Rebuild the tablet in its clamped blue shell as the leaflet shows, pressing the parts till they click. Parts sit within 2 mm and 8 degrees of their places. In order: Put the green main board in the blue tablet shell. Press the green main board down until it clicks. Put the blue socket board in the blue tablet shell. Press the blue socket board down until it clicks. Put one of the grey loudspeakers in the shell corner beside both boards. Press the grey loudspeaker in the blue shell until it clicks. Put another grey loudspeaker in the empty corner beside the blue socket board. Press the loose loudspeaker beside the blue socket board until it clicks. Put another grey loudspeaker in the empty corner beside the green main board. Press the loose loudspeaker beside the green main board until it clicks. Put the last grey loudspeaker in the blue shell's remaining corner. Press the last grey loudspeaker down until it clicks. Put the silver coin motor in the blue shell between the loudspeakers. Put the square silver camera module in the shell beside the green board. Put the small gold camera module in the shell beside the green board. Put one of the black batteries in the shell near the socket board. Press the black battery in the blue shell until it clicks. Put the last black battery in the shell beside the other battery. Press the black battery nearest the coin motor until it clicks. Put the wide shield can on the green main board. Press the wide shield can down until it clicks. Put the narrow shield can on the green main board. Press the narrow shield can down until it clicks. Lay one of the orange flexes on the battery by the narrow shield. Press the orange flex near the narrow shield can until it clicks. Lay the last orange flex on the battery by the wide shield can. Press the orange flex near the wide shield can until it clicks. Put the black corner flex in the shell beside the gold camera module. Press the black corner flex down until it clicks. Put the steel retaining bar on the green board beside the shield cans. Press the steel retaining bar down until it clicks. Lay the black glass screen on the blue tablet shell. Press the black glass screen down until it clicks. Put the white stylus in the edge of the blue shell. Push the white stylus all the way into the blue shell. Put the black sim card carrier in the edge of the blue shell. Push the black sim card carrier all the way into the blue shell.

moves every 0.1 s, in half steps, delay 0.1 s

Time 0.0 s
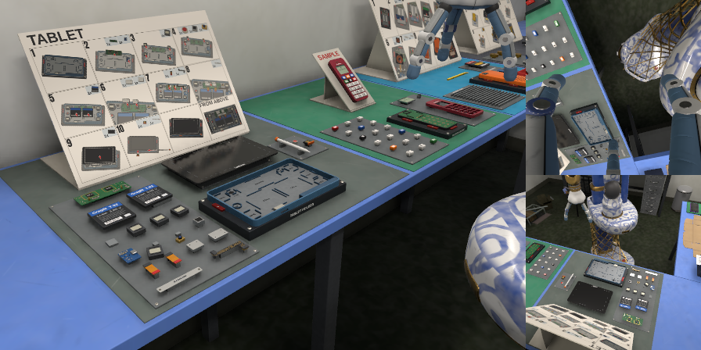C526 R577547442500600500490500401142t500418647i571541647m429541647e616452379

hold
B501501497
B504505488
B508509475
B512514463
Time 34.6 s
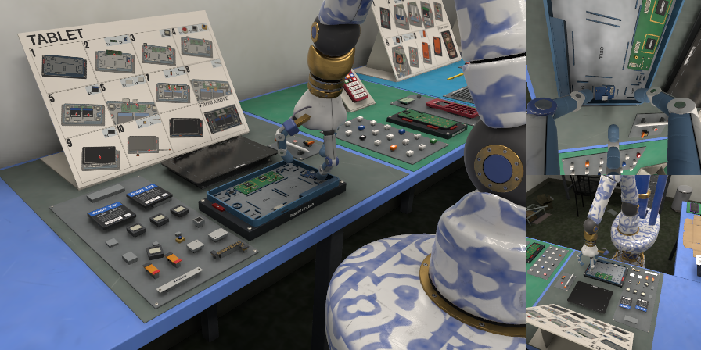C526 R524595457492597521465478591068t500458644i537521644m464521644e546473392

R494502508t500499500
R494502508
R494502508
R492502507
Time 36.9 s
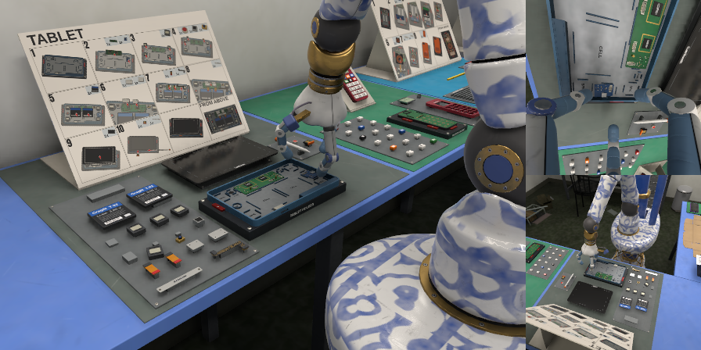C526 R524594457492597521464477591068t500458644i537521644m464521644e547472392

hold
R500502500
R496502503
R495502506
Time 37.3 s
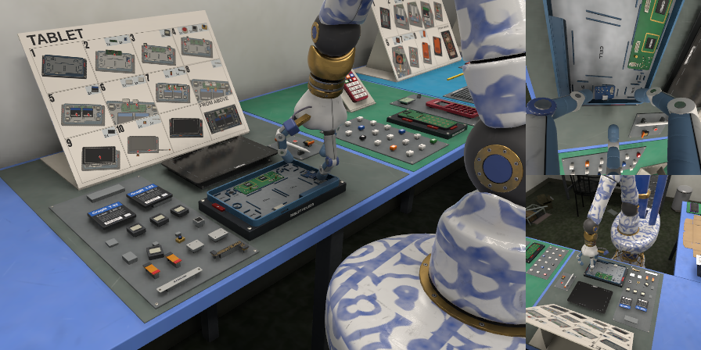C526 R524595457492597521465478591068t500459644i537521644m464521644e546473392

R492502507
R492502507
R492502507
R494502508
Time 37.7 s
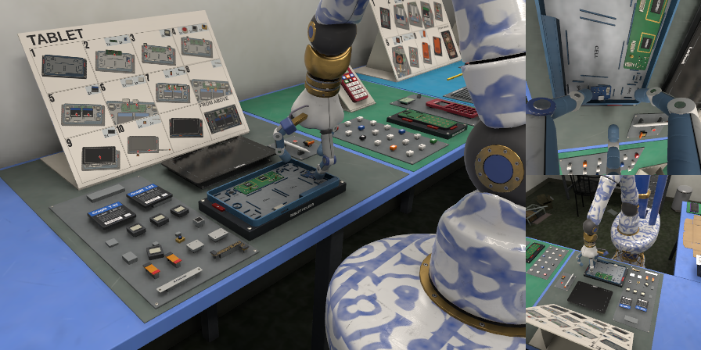C526 R523595458492598520464478591069t500457644i537521644m464521644e545473393

R494502508
hold
Rt500504500
R496502503t500505500
R497494501
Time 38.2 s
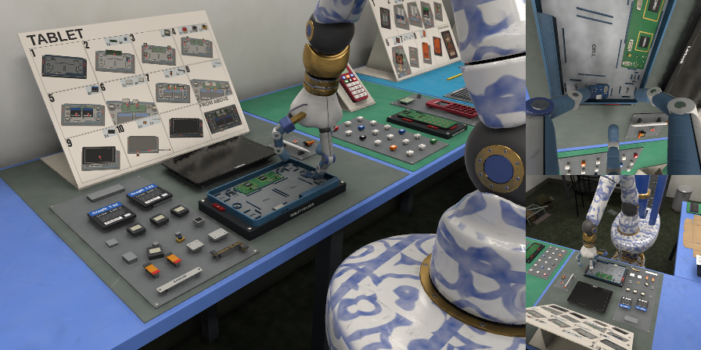C526 R522595458492598520464479591070t500455644i537521644m464521644e545474394

R497484501t500506500
R497478501t500507499
R501480498t500503500
R501488498t500499500
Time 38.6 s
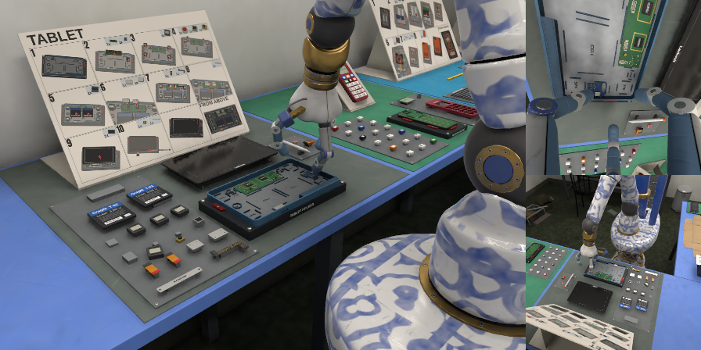C526 R522591458492597521464478591066t500461644i537521644m464521644e546472391

hold
Rt500498500
hold
Rt500501497i497499497m502499497
R500500500499502497500t500506493i493496490m507496490
R501500498499502493500t500511489i490494489m510494489
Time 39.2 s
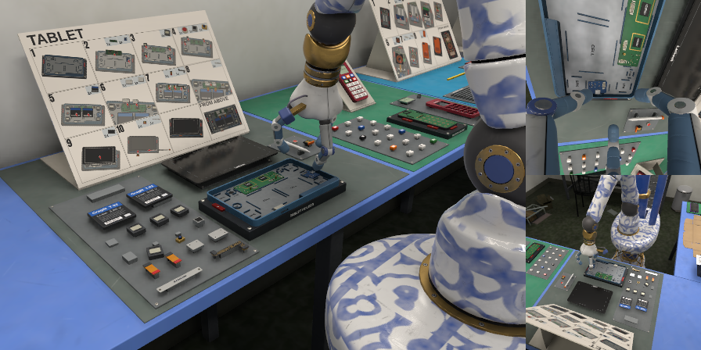C526 R522591458492597521465477591065t500459643i535520643m465520643e546472391

R503502495500504487500t500512491i491494491m510494491
R505502491499506481500i491495496m509495496
R503502490500508475500i491495499m508495499
R504502488501510469500t500502500i489494500m510494500
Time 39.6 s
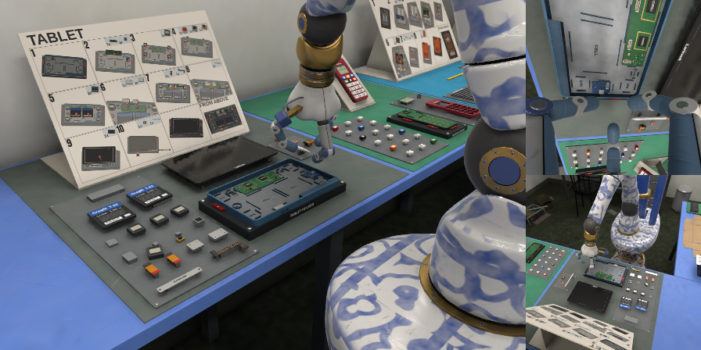C526 R523591457503598520466482592038t500472633i524513633m477513633e541473389

R504502488501510469500t500504500i495497500m504497500
R504502488501510473500t500505500i495497500m505497500e448518486
R505504491502508479500t500507500
R501502494502504483500
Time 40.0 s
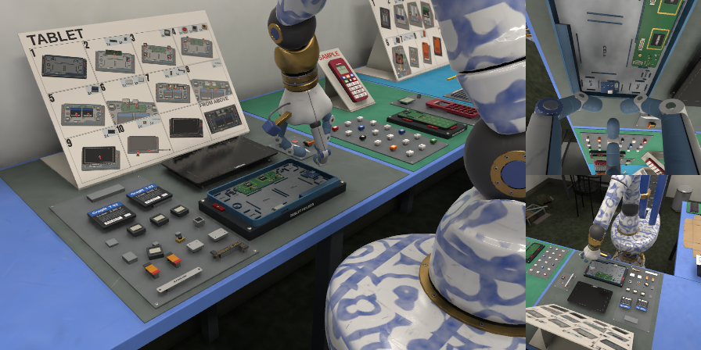C526 R524591455523595520469488594025t500476633i516509633m484509633e531476386

R502502496500504487500t500504500
R502500496500502491500t500500499i499499499m501500499
R501500498t500501498i497498498m504498498
Rt500502500i500500499m501500500
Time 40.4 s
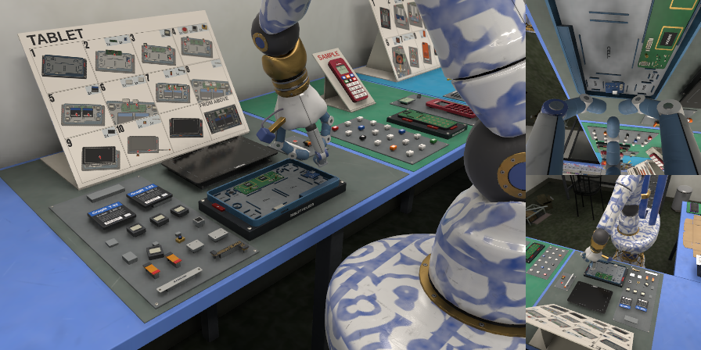C526 R525591454531593520470490595019t500480633i514508633m486508632e528478386

Rt500502500i498499499m502499499
Rt500502500i498499499m501499499
R500502500t500501500i501501501m499501501
R500512500m498501501
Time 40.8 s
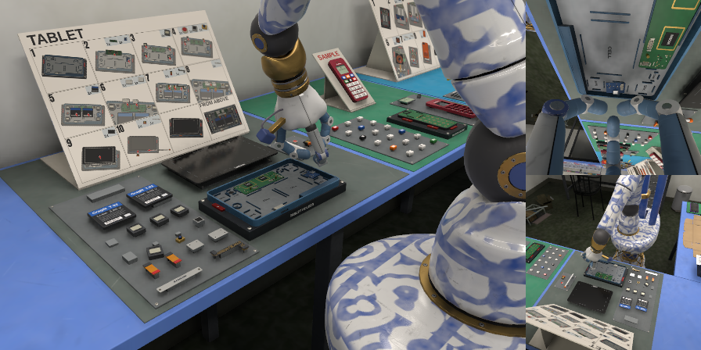C526 R525591454531593520470490595014t500483632i512507631m488507631e528478386

R501522503
R501526503
R501526503
R500522500
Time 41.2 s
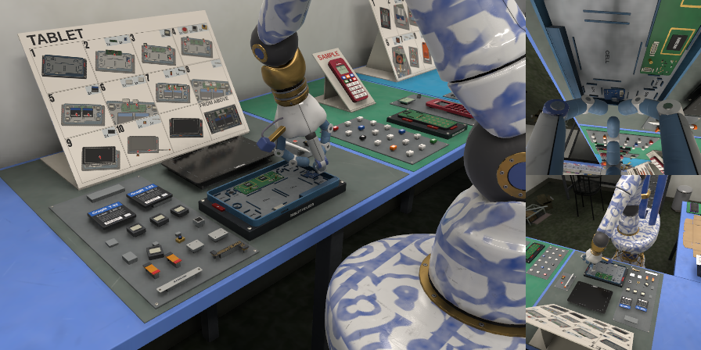C526 R525596454532593520470490595017t500483632i514508633m486508633e525480388

R498518499500500500500
R498510499
hold
R502504501
Rt500503500i500498501m502499500
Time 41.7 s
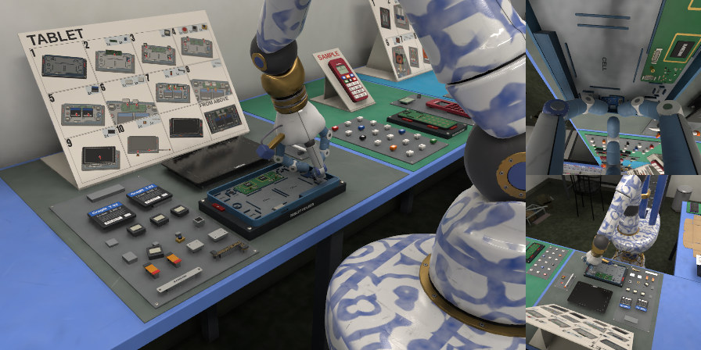C526 R525598454531593520470490595016t500483632i512508631m486508633e524481389

Rt500505500i498497501m504497500
R501504498
Rt500502500i498497501m504497500
Rt500499500i498497501m505498500
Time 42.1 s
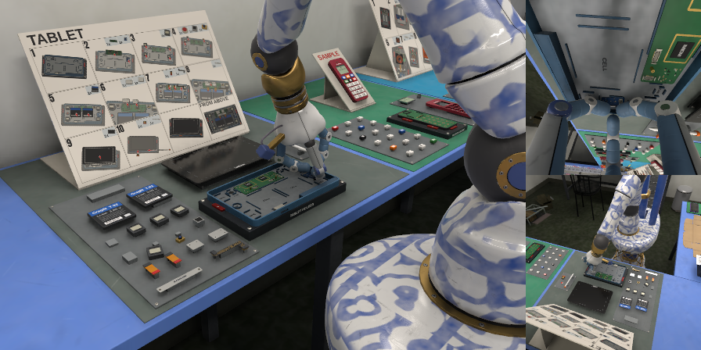C526 R525598454531593520470489595009t500487633i510507631m489506633e524481389

R502504501i502500501m505498500
Rm502499500
Rt500503499i499498499m503499498
hold
hold
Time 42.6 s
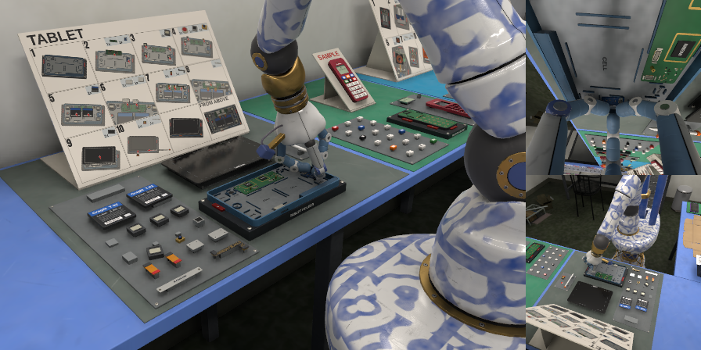C526 R525598454531593520470490595008t500487633i510507631m491505633e524481389

hold
hold
R500504500
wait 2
R500494500502502501500
R500486500504502502500
R498482499508504506500
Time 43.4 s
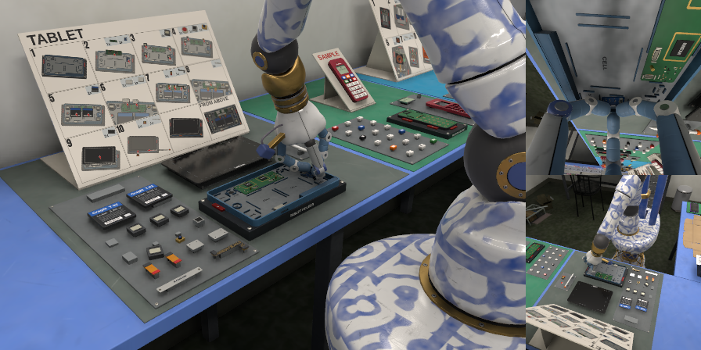C526 R525597454531593521471488595007t500487633i510507632m493504632e525480388

R498486499509506509500
R499492502505504507500
R499498502503502504500
hold
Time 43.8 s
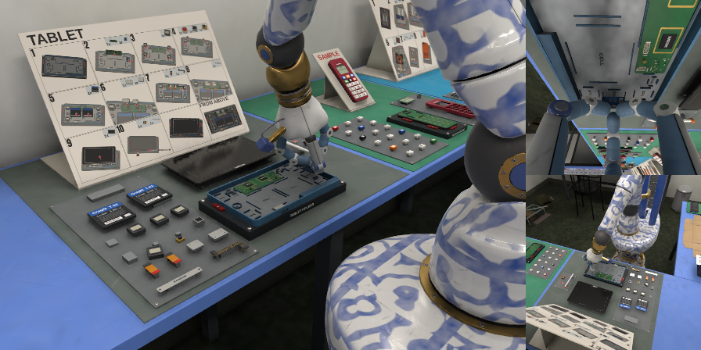C526 R524595455527593524474483595006t500487633i510507632m493504631e527478386

hold
R500506500499496502500
R500512500500494504500
R500514500
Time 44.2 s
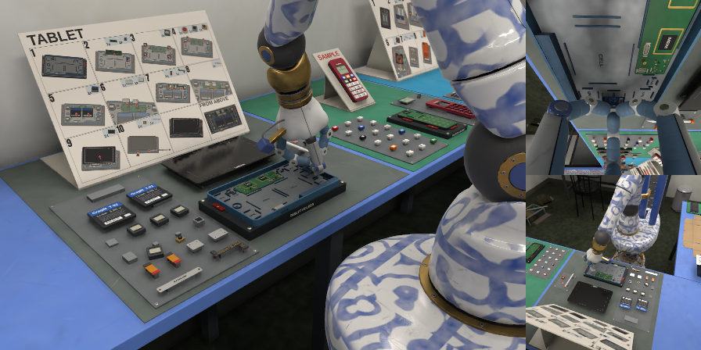C526 R524597454525594525473482595006t500487633i510507632m493504631e527478386

R500510500t500501499
R502506501500498500500i500499500
R502502501t500499500i501500500m499500500
Rt500498500i502501500m499501500
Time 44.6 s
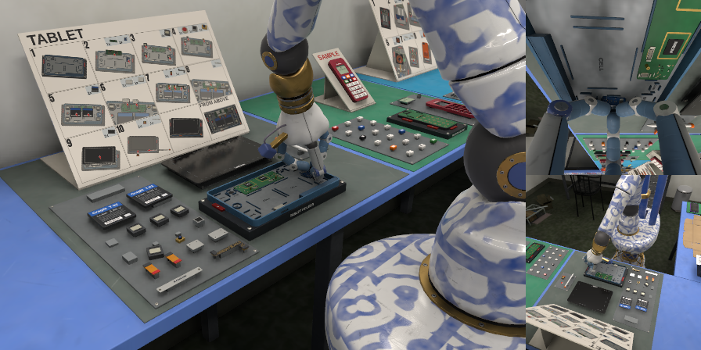C526 R524598455524594525472482594006t500487633i510507632m494504631e526479387

Rt500497500i502501500m498501500
Rt500496500i504503500m493504500
Ri503502500m493504501
hold
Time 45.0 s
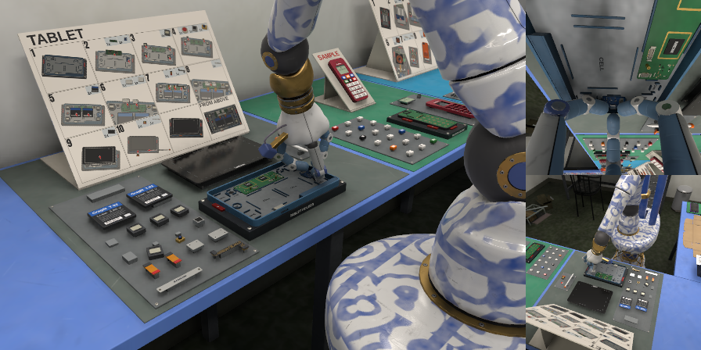C526 R524598455524594525472482594015t500483633i513509632m489507631e526479387

Rm496502501
Ri501500501
hold
R502500501
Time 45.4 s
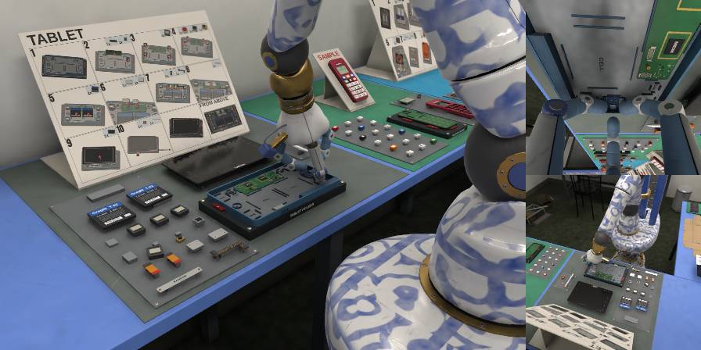C526 R524598455524594525472482594019t500482633i514509632m485509632e526479387

hold
hold
Ri501500500
R500498500
R500494500
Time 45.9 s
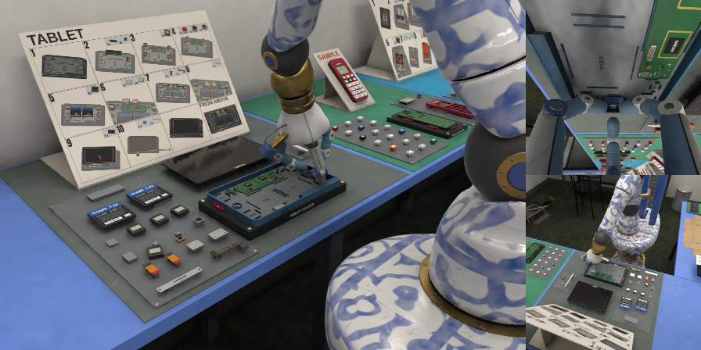C526 R525598455524594525472482594019t500482633i515509632m485509632e527479387

R500488500
R500482500
R499478502501500503500
R498478504500500504500t500497500i502501500m497502500
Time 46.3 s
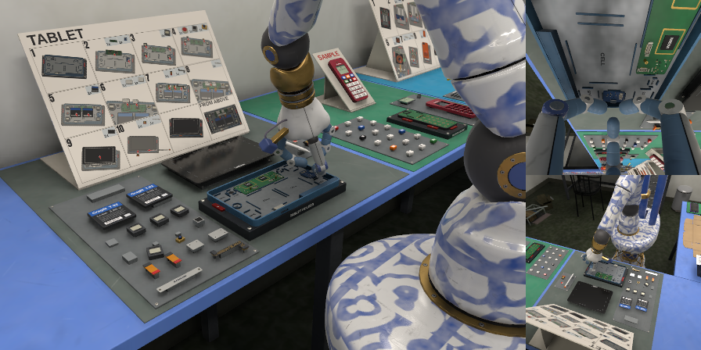C526 R524595455523594525472482594020t500482633i516509632m485509632e529477386

R496482507498500508500t500492500i507504500m492505500
R493486510498498512500t500487500i512507500m488507500
R492490511499498515500t500485505i515509507m485509507
R492492511498498517500t500485511i516509512m485509512
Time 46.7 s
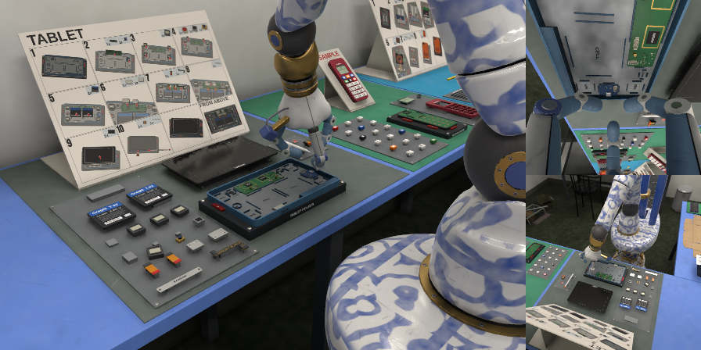C526 R523592456516596524472481594043t500470634i525515634m474515633e534475386

R491492513497498519500
R493492514497498519500
R491492513498498517500
R492492511498498517500t500499500
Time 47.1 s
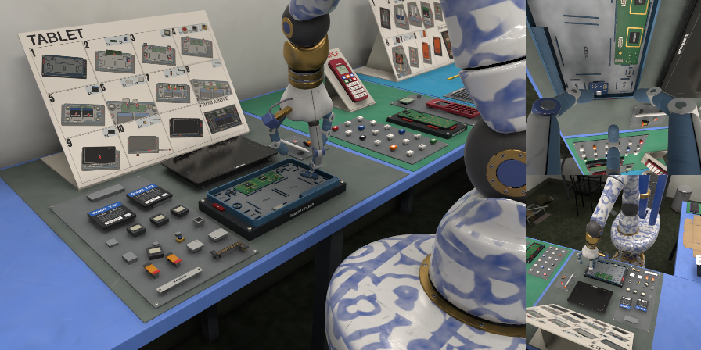C526 R521591459504597523474479594067t500460644i537521644m464521644e539474389

R493494510497498514500t500499499
R496494507499498511500t500498500
R497496505501500507500
R498498504500500504500
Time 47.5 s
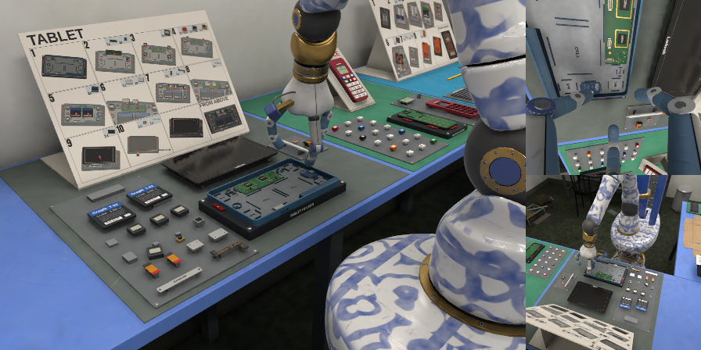C526 R519589461496597522475477594068t500458644i537521644m464521644e543473391

hold
R500500500
hold
hold
R500508500
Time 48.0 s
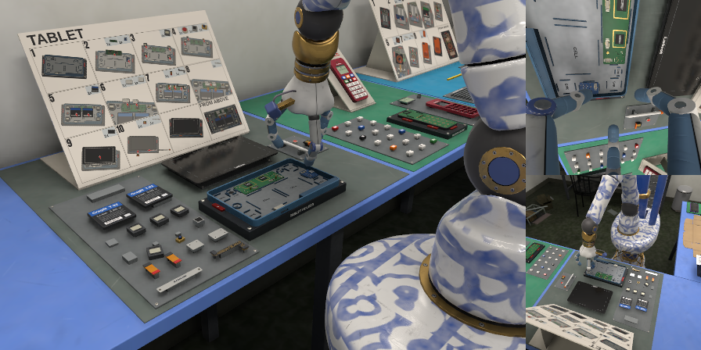C526 R519590461495597522475478594068t500458644i537521644m464521644e543473391

R500518500499500502500
R500524500
R501522498
R501520498
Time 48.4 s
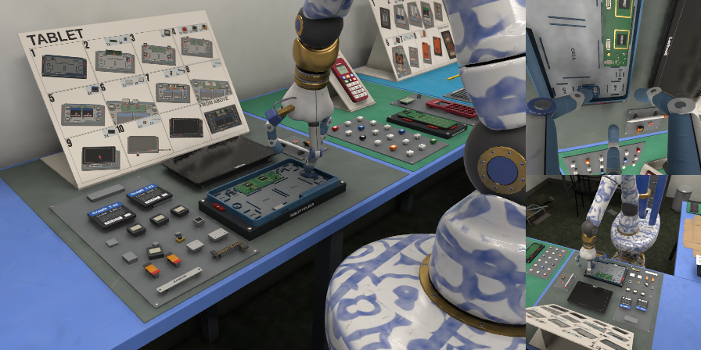C526 R519594461494598521475478594068t500458644i537521644m464521644e542475393

R500518500
R499518502
R499520502
R498520504t500497502
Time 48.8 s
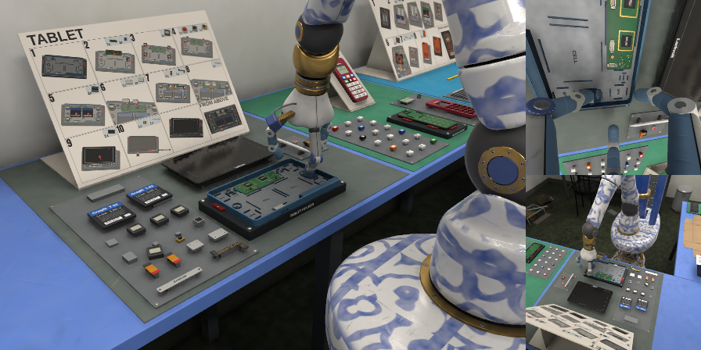C526 R519595460494598520475479595066t500461642i537521644m464521644e541475395

hold
Rt500495503
Rt500494504
R497514505
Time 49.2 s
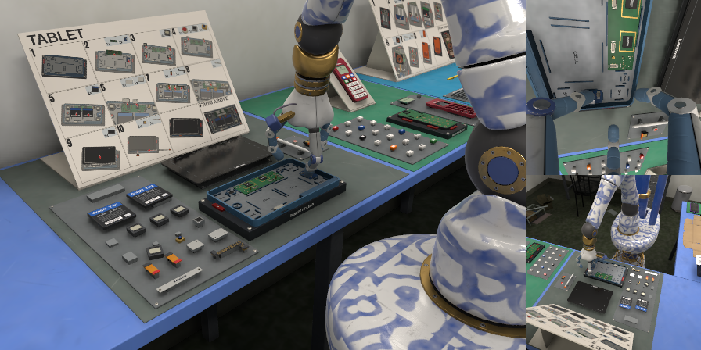C526 R519595460495598519475480595066t500461642i537521644m464521644e541475395

R500506504t500493504
R498494504
R497478501506496501500t500493503
R491464495504490500500t500499498i497499497m503498497
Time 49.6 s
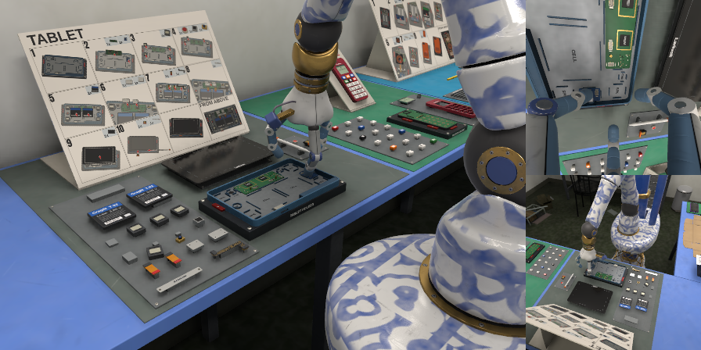C526 R519593461494598520474479594070t500455646i537521644m464521644e542475393

R481470485502478496500t500509492i492496490m507495490
R466488478500464491500t500512489i490494489m510494489
R450502467498444486500t500513489i490494491m509494491
R436506458497430485500t500510493i497498496m503498496
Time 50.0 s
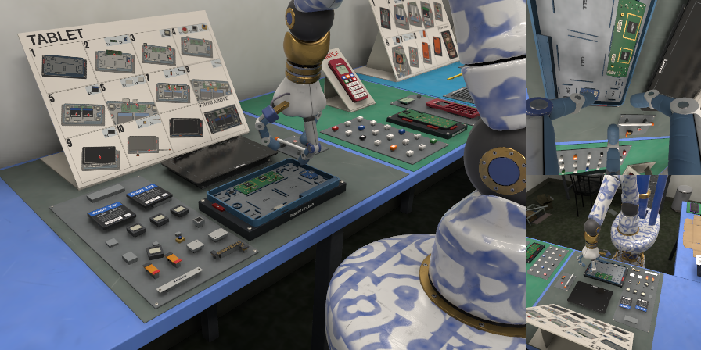C526 R512590456495598519450481584048t500466636i527515634m473515634e542473390

R429508454497422485500i498499499m503499499
R427508450496418486500i498499500m502499500
R425508449496416486500t500500503i495497499m504498499
R427508450495416488500t500503501i485491492m515492492
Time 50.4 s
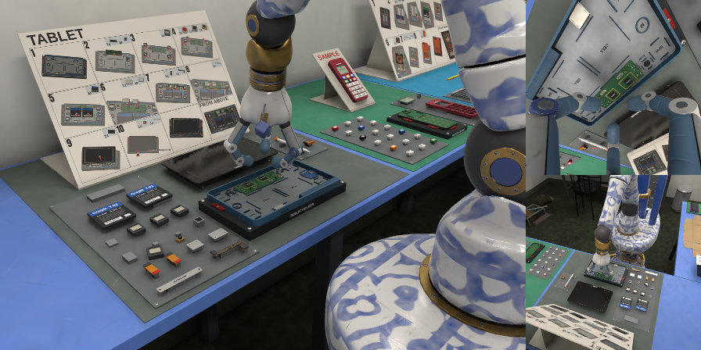C526 R497592446496599513410491542039t500473633i524514633m476514632e538475391

R425508449495416488500t500497500i499500500m501500500
R427508450494416490500t500501498
R427508450493416492500i507504504
R428508451492416494500
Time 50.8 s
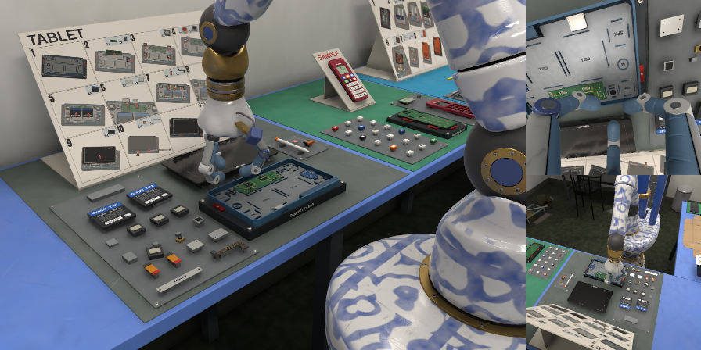C526 R482593436498600507402500482035t500473633i521513632m479513632e532478393

R433506456493424496500
R440506459493432496500
R452506466495444497500
R462504473496456500500
